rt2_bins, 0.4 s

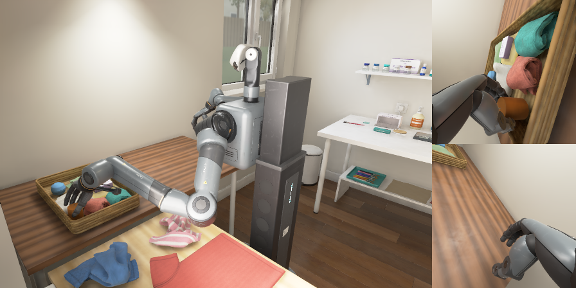R 514 -184 887, -6 -3 -100, 90 42 -7, 50, tips 17 14 124, 27 80 125, 6 80 125, -16 80 121. L 356 624 806, 21 49 -85, -92 38 -1, 42, tips 17 -16 124, 26 -75 125, 6 -74 124, -15 -69 121. Base. Camera -560 910 1378, 61 -70 -36, -75 -66 2

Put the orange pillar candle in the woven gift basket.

0 128 128 128 128 128 128 122 128 128 128 128 128 128 128 128 128 128 128 128 129 128 125 128 128 128 183 128 128 128 128 128 128 128 128 128 128 128 128 128 128 128
